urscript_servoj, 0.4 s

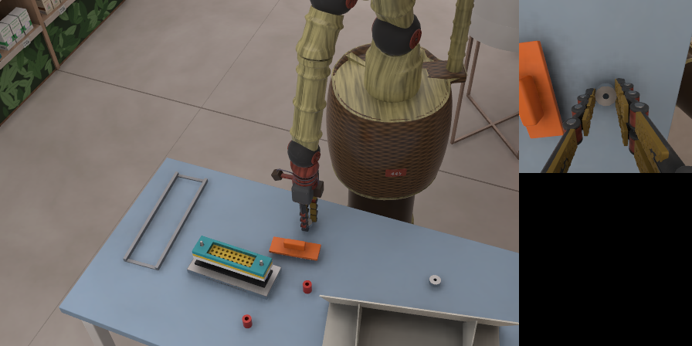R joints 41 15 51 102 0 12 -111, 335 -269 33, -1 0 -100, -94 34 1, 27. Torso joints 409. Base. Camera 1523 -297 1489, -69 -5 -72, 1 100 -8
servoj([0.7236, 0.2702, 0.8827, 1.7878, -0.0044, 0.2039, -1.9410])
rq_move(202)
set_torso([0.409])
set_base([0.000, 0.000, 0.0000])

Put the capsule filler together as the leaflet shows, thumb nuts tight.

servoj([0.7891, 0.2738, 0.7781, 1.7141, -0.0029, 0.3833, -2.2070])
rq_move(213)
set_base([0.000, 0.000, 0.0001])
